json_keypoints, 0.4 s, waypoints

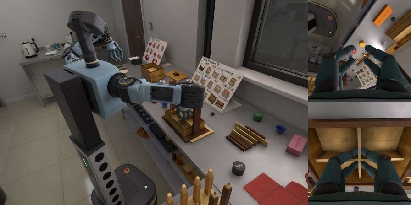R 396 -302 58, 0 0 -100, 35 94 0, 0, tips 19 -8 130, 19 8 130, -19 8 131, -19 -8 131. L 411 298 343, 23 -18 -96, 93 32 16, 22, tips 19 19 131, 19 -19 131, -19 -19 131, -19 19 131. Base. Camera -326 -795 753, 59 60 -54, 67 -73 -9
{"right": {"points": [396.3, -302.7, 177.7, 393.0, -311.7, 57.7, 400.0, -293.0, 57.8], "thumb": [18.6, -8.3, 129.8], "index": [18.6, 7.7, 130.4], "middle": [-18.6, 7.8, 130.6], "ring": [-18.6, -8.1, 130.5]}, "left": {"points": [383.9, 319.8, 458.1, 430.8, 304.5, 346.7, 391.9, 290.9, 340.0], "thumb": [18.7, 19.2, 131.3], "index": [18.6, -18.8, 130.8], "middle": [-18.6, -18.8, 131.1], "ring": [-18.6, 18.8, 131.3]}, "base": [0.0, 0.0, 0.000]}

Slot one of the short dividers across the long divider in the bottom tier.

{"right": {"points": [399.7, -304.8, 210.7, 391.3, -326.5, 90.7, 407.9, -282.7, 90.8], "thumb": [18.6, -27.8, 130.1], "index": [18.6, 28.1, 129.9], "middle": [-18.6, 28.2, 130.2], "ring": [-18.6, -28.7, 129.8]}, "left": {"points": [384.0, 319.0, 458.3, 431.2, 303.8, 347.0, 392.0, 290.2, 340.2], "index": [18.6, -18.8, 130.7], "middle": [-18.6, -18.8, 131.2], "ring": [-18.6, 19.6, 131.3]}, "base": [0.0, -0.1, 0.000]}
